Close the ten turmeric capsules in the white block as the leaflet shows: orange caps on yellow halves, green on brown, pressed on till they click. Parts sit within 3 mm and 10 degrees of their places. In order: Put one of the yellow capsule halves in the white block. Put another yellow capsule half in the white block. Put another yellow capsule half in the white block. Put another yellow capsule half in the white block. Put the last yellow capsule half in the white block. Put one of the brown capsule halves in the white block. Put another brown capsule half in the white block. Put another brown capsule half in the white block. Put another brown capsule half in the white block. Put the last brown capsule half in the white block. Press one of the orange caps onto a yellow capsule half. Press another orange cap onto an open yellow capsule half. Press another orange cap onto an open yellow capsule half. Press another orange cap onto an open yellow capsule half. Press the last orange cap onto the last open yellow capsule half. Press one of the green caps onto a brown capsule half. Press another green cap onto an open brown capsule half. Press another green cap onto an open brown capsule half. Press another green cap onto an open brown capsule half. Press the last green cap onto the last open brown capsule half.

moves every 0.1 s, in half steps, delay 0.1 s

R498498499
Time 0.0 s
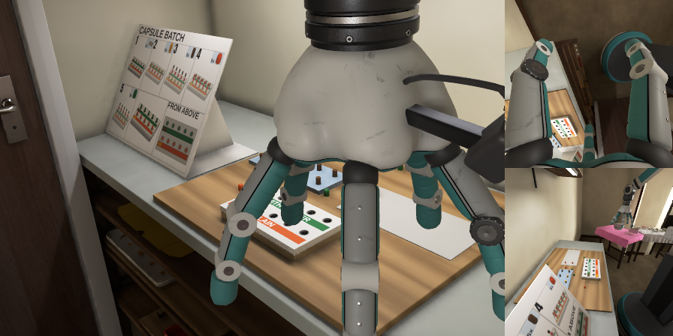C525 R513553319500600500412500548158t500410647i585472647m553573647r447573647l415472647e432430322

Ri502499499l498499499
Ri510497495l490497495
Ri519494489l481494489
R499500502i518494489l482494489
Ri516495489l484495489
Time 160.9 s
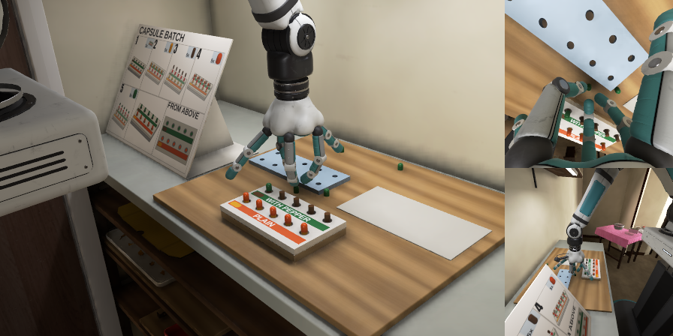C525 R511604459500600500539500408019t500483646i613464629m510514647r490514646l387464629e471456422

R499518496t500499500i500500499m501500500r500501500l499500500
R500512498t500502499i499500501m499498499r501498499l501500501
R500506498t500499501i501500499m501501501r499501501l499499499
R499502498t500503501m498498501r501497501
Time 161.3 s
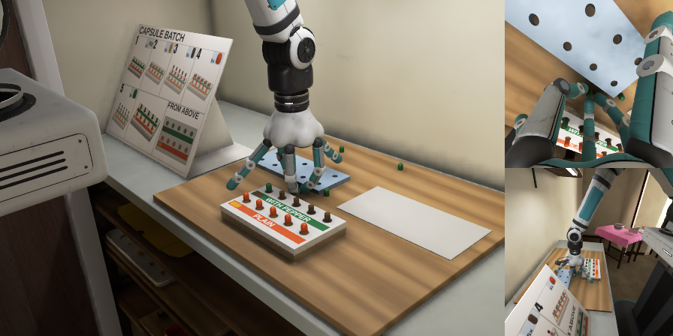C525 R511608459500600500539500408016t500484646i611464631m509513646r491513646l388464630e473458423

hold
Rt500504501i502499498m498497501r502497501
Rt500505500m497496500r503496500
R499502498t500505500m496496500r503495500
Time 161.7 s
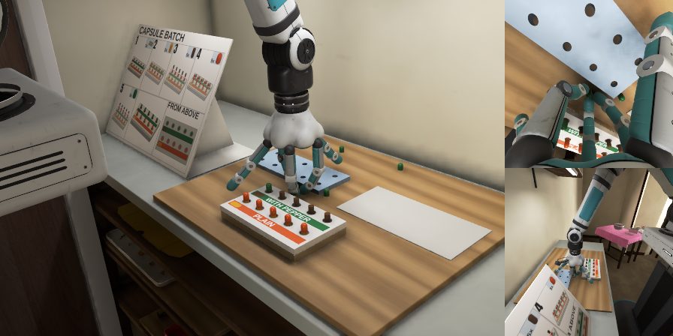C525 R511608459500600500539500408011t500488647i611464631m509511647r492511647l387463629e473458423

Rt500502499m498498499r502498499
Rt500505496i499500500m496496496r504496496l501501501
Rt500508494i496501503m494494494r505493494l504502504
Rt500509494i493502506m494493494r506493494l507502506
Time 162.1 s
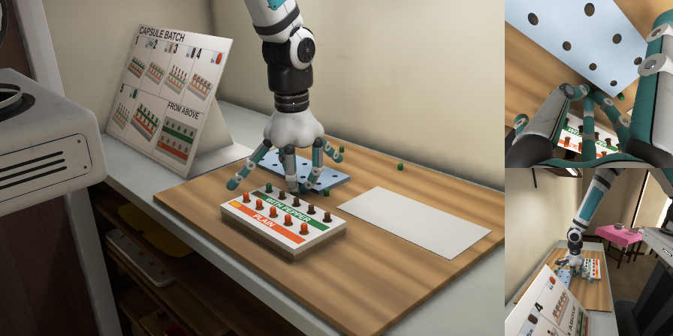C525 R511608459500600500539500408009t500488647i612464630m508510648r492510648l388463630e473458423

Ri494502505m495494496l506502505
R499498498i496502503r505493496l506502505
R499492498i497501502l506502505
R499478498m496493496l506502505
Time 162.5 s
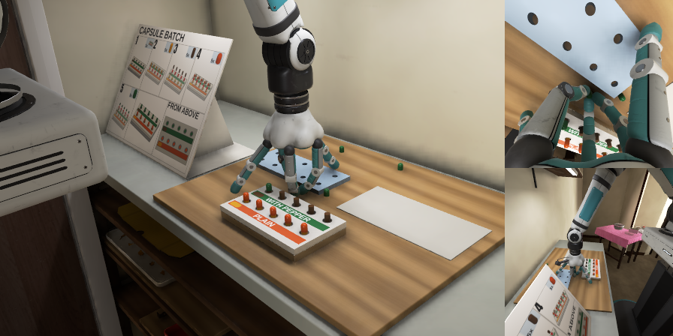C525 R511608459500600500539500408008t500489646i601467639m507510646r493510646l395466636e472458423

R499462496500494500500
R496448491500478500500
R495440486500460500500
R491446479500438500500
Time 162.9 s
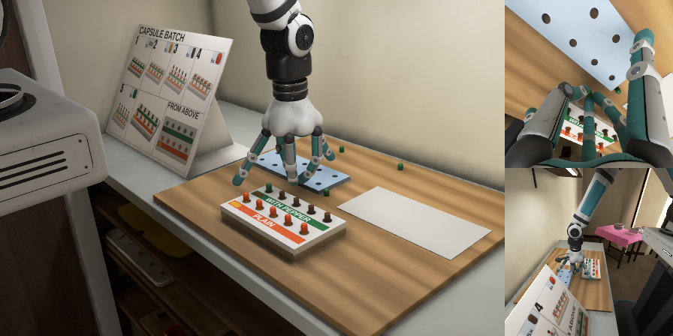C525 R510599458500600500550500413008t500489646i597468642m508510647r493510647l400467640e468450418

R488458472500420500500
R489476470500412502500
R489490470500408502500
R489498470500408500500
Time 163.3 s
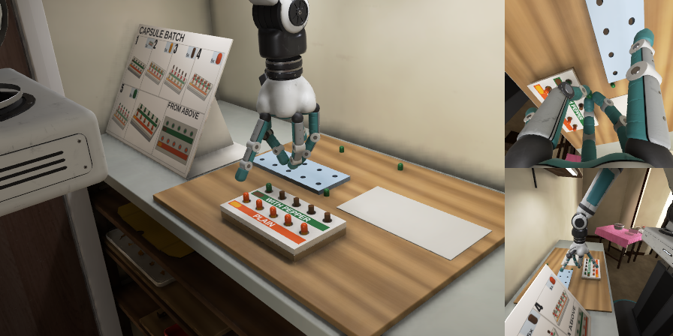C525 R508592453500600500590500457008t500489646i597468642m508510647r493510647l400468640e465445414

R487500470500410500500
R488498472500414500500
R490498475500420500500
R489498477500430500500t500508496i503499498r504492496
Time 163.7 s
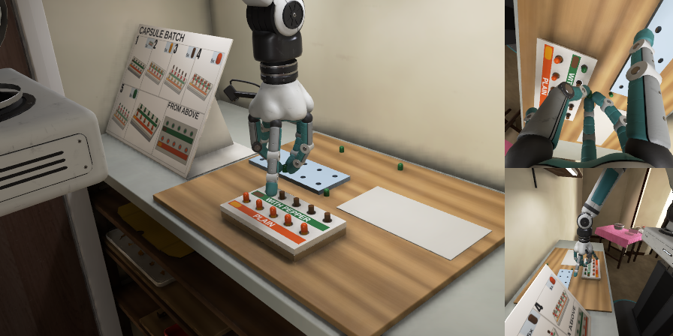C525 R506592448500600500599500514008t500489646i597468642m508510647r493510647l400468640e464443412

R493498480500442500500
R494498484500458500500
R496498491500472500500
R498500493500484500500
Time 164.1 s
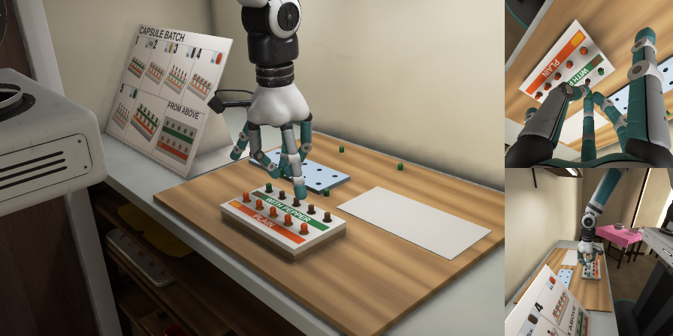C525 R504592444500600500582500558008t500489647i599468641m508510646r493509647l400468640e463442410

hold
hold
R499498498500500500500
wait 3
R500508498
